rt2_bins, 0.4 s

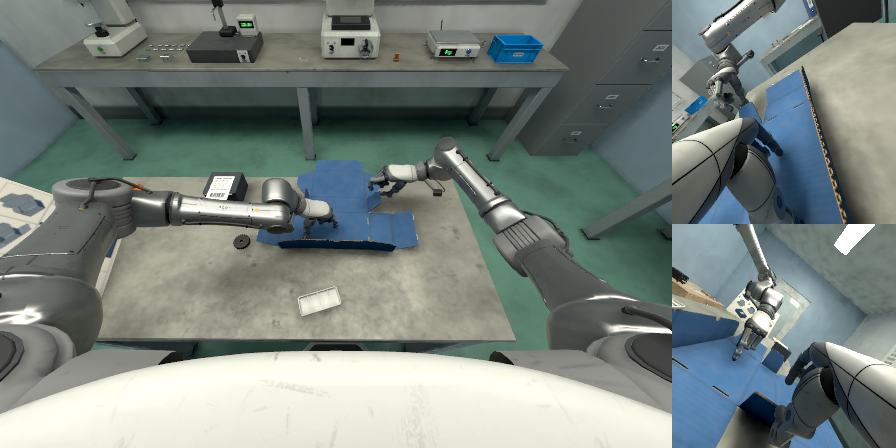R 668 -150 68, 3 52 -85, 3 85 52, 19, tips 16 29 119, 17 81 123, 7 47 80, -11 44 72. L 543 47 17, 1 -2 -100, -31 95 -2, 60, tips 10 3 134, 15 -99 136, 7 -47 74, -11 -45 65. Base. Head 0 56. Camera 121 -2 677, 56 0 -83, 0 -100 0

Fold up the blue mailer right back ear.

0 128 142 130 90 129 128 210 127 124 130 128 128 128 128 128 128 128 128 128 128 129 128 128 128 128 115 128 129 128 128 128 128 128 128 131 128 128 129 128 128 128 128 128
